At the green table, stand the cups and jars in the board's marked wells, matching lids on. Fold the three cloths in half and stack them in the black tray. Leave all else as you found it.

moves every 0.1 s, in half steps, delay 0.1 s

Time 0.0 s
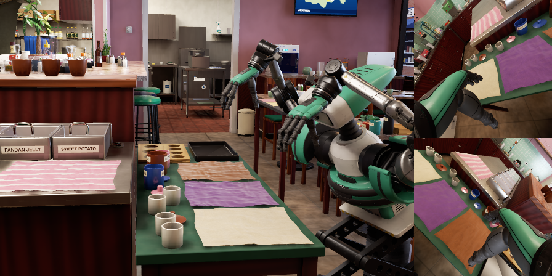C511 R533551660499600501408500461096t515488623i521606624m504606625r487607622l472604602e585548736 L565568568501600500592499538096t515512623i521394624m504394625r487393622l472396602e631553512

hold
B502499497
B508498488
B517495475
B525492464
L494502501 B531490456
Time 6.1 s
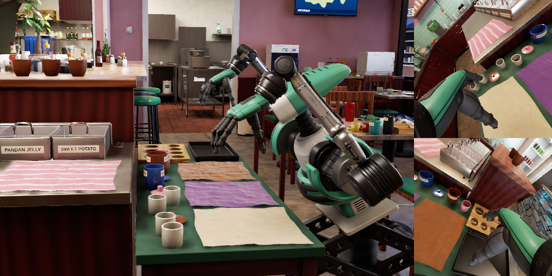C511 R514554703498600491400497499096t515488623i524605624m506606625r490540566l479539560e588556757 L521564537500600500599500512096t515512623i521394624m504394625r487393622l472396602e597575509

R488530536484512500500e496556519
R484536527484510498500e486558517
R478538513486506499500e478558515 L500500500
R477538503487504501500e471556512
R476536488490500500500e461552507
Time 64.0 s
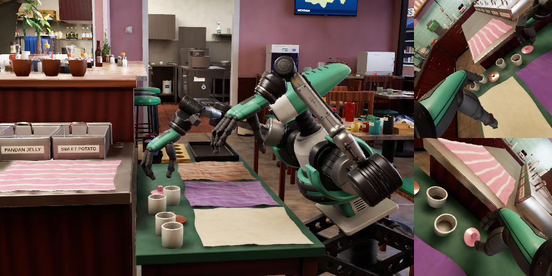C511 R468595593501600500404501471033t515523625i524571626m506571625r490541566l479539560e519564681 L521564537500600500599500512096t515512623i521394624m504394625r487393622l472396602e596575508

R497528497
R497526497e498504500
R498522500
R500516502
R500514502
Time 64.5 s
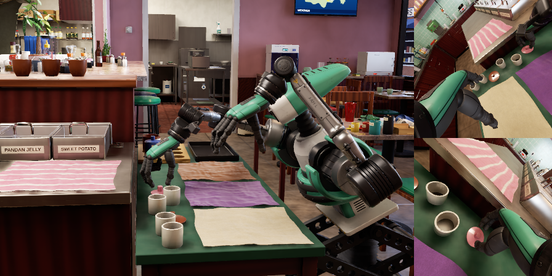C511 R467602593501600500404501471033t515523625i524571626m506571625r490541566l479539560e518566681 L521564537500600500599500512096t515512623i521394624m504394625r487393622l472396602e596576508

R502516500
hold
hold
hold
Rt500504500i500495500m500497500
Rt500506500i500493500m500495500
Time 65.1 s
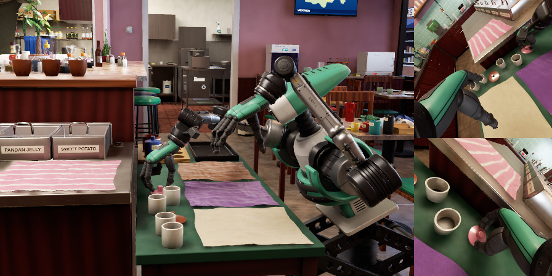C511 R467604593500600500404500471033t515523625i524571626m506571625r490541566l479539560e518567682 L521564537500600500599500512096t515512623i521394624m504394625r487393622l472396602e596576508

R500500500t500506500i500493500m500495500
Rt500506500i500493500m500495500
Rt500505500i500493500m500495500
Rt500505500i500493500m500495500
Rt500505500i500493500m500495500
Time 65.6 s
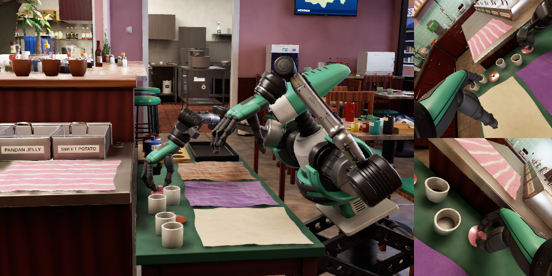C511 R467604593500600500404500471017t515531625i524561626m506564625r490541566l479539560e518567682 L521564537500600500599500512096t515512623i521394624m504394625r487393622l472396602e596576508

Rt500506500i500493500m500495500
Rt500501499i499498499m500495500
Rm500495500
Rm500495500
Rt501506499i499495499m500499500
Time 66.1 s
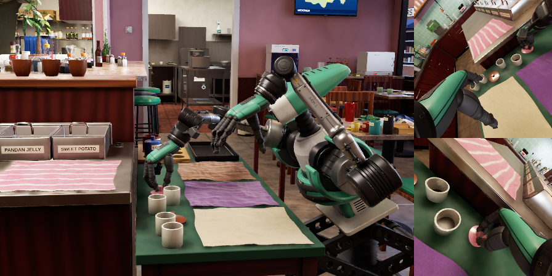C511 R467604593501600500404500471010t514532625i524557626m506557626r490541566l479539560e518567681 L521564537500600500599500512096t515512623i521394624m504394625r487393622l472396602e596576508

Rt501511497i499492498m500499498r500500498l500500499
Rt501514497i499492498m500498498r500500497l501500497
Rm500497498
Rt502511497m500496498r500500497
Ri498492497r500500497l501500497
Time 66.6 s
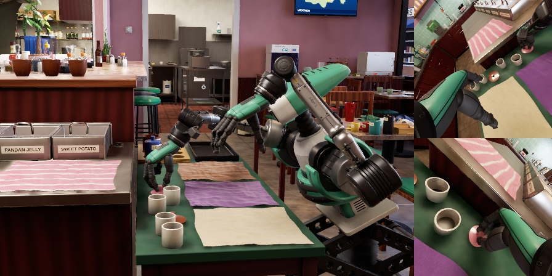C511 R467604593500600500404500471007t514534625i524556626m507557625r490540564l479539557e518567682 L521564537500600500599500512096t515512623i521394624m504394625r487393622l472396602e596576509

hold
Rm499496498r500500497
Rt503511497r500500497l500500498
R500492500
R500480500
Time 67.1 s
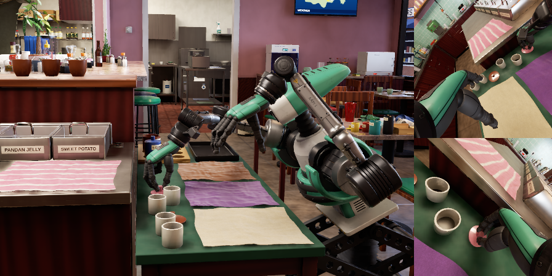C511 R467604593501600500404500471007t514534625i524555626m506556625r490540560l479539554e518567682 L521564537500600500599500512096t515512623i521394624m504394625r487393622l472396602e596576508

R502470500t503512497r500501498l500501499
R502468500
R502466517t503513496l500501499
R506462546500504500500t503514496i498491497m500496498r499501499l500501499
R508460572500508500500i498490497m500495498e502480562
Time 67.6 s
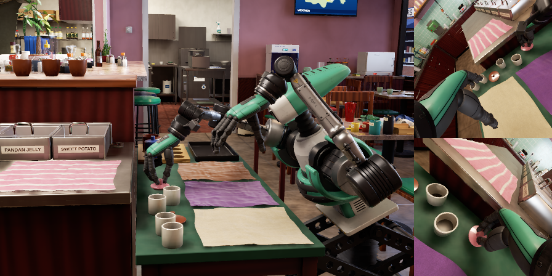C511 R468598594501600500404501471007t514534625i524556626m506556625r490541557l479540552e519565682 L521564537500600500599500512096t515512623i521394624m504394625r487393622l472396602e596576508

R510458580500508500500t503514496l500501499e506478571
R511458578500508500500r500501499l500501499e509480570
R511462578502508500500e510486564
R506466581502508500500e512490564
R504476587500508498500e514498571
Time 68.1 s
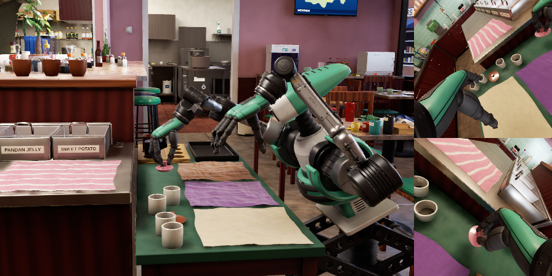C511 R470589613500600500402500478006t514534625i525556627m506556625r490542556l478542551e520561698 L521564537500600500599500512096t515512623i521394624m504394625r487393622l472396602e596576508

R501486593500508498500e515502569
R499492594500508498500e519504570
R497488592500508500500
R499490592502508500500t504514495i497490496r500501500
R499490594502508500500
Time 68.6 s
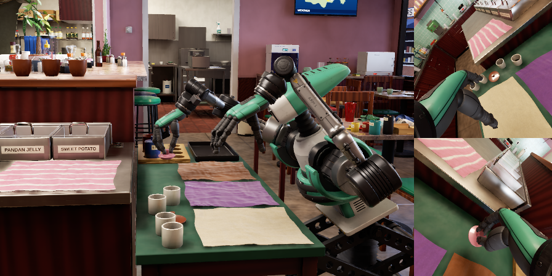C511 R470585635500600499401500485006t514534625i525556627m506556625r490542556l478542551e525561717 L521564537500600500599500512096t515512623i521394624m504394625r487393622l472396602e596576508

R499490594500508498500
R499490592500508498500e534508559
R499490592502508500500e538506558
R499488592502508500500
R499488592500508500500
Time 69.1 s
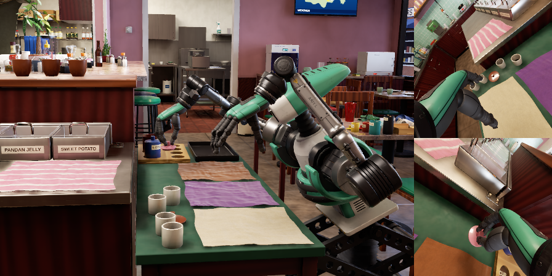C511 R469582659500600500400500492006t514534624i525556626m506556625r490543556l478542551e532564732 L521564537500600500599500512096t515512623i521394624m504394625r487393622l472396602e596576508

R497490594500508500500
R497490594500508500500
R499488592500508500500
R499488592502508500500e539508536
R497492592502508500500
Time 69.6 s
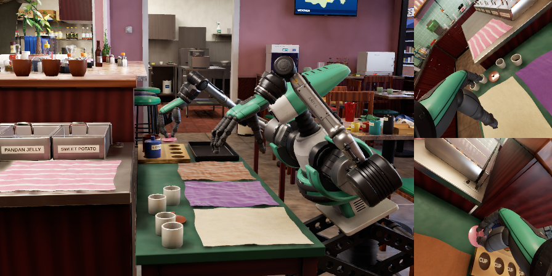C511 R469580680500600499400500498006t514534624i525556626m506556625r490543556l478542551e542569744 L521564537500600500599500512096t515512623i521394624m504394625r487393622l472396602e596576508

R491494590500508500500
R488498589500508500500t504514496i496489496
R486498587502508500500
R488500588502508500500
R488500588500506500500
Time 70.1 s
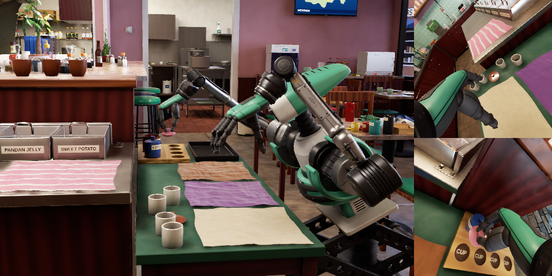C511 R467579705500600500400500506006t515534624i524556626m506556625r490543556l478542551e550572751 L521564537500600500599500512096t515512623i521394624m504394625r487393622l472396602e596576508

R488498589500506500500
R488498588500506500500e520504511
R488498588502508500500e518502510
R488498588502508500500e513502507
R482500580
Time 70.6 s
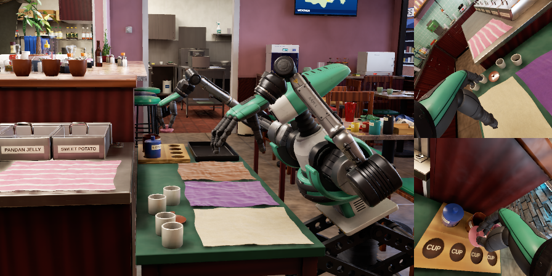C511 R463579728500600500401501511007t515534625i524556627m506555625r490543556l478542551e555574755 L521564537500600500599500512096t515512623i521394624m504394625r487393622l472396602e596576508

R471508565500504500500
R459510552
R456510547
R456508547
R456510547
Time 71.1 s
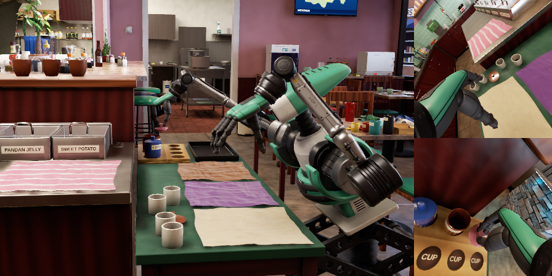C511 R455581744501600500401501514007t515534625i524556627m506555625r490543556l478542551e552574753 L521564537500600500599500512096t515512623i521394624m504394625r487393622l472396602e597575508

R462510539
R475510521
R482508508501500502500
R485506503
R489506502t503514496m500497499
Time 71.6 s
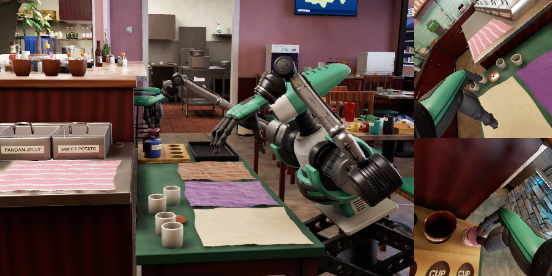C511 R447583752501600500401501514007t515534625i524556627m506555625r490543556l478542551e546573749 L521564537500600500599500512096t515512623i521394624m504394625r487393622l472396602e597575508

hold
hold
hold
R500502500
R500506502
R500510502
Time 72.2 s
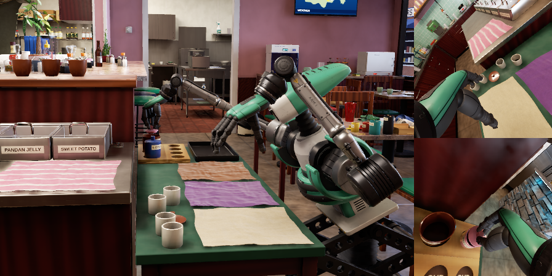C511 R446584752500600500401500514007t515534625i524556627m506556625r490543556l478542551e546573749 L521564537500600500599500512096t515512623i521394624m504394625r487393622l472396602e597575508

R500508500
R500508500
R500508500
R500508500
R502506500
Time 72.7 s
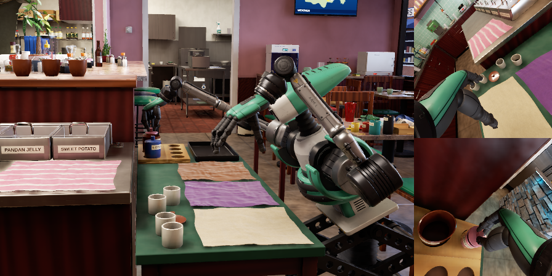C511 R445587752500600500401500514007t515534625i524556627m506556625r490543556l478542551e546574749 L521564537500600500599500512096t515512623i521394624m504394625r487393622l472396602e597575508

R502506500
R502506500
R500508500
R500506500
R500504500
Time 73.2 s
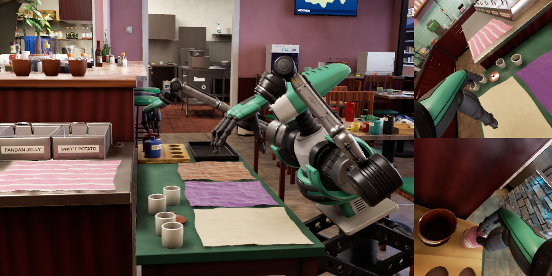C511 R445589752500600500401500514007t515534625i524556627m506556625r490543556l478542551e547575750 L521564537500600500599500512096t515512623i521394624m504394625r487393622l472396602e597575508

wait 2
R500500500t501507498i499494498m500498499
R500496500t500501500i500500501m500500501
Rt500499500i500501500m500501500
Rt500498500i499502500m500502500
Rt500498500i500504500m500503499
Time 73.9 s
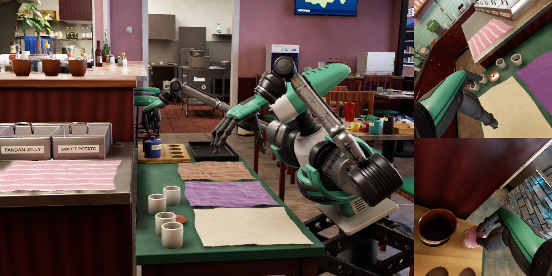C511 R445589752500600500401500514009t514533625i524558628m506556626r490543556l478542551e546575750 L521564537500600500599500512096t515512623i521394624m504394625r487393622l472396602e597575508

Rt501498499i500504499
Rt501494499i500512498m500508500r500498503l500499503
Rt501489499i500515498m500513500r500497504
Rt500492500r500498506l501498506
Rt500496500i500507500l500499504
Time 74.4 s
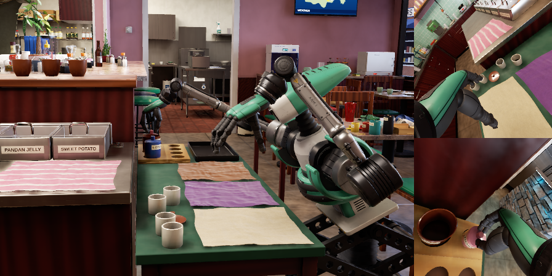C511 R445589752500600500401500514024t515525624i523565626m506565625r490541559l478541553e546575750 L521564537500600500599500512096t515512623i521394624m504394625r487393622l472396602e597575508

Rr500500503l500500503
R502492500r500500502l500500502e500492500
R504478501r500500502e499488498
R504466499r500500502e494484492
R504464499r500500502l501500501e492486490
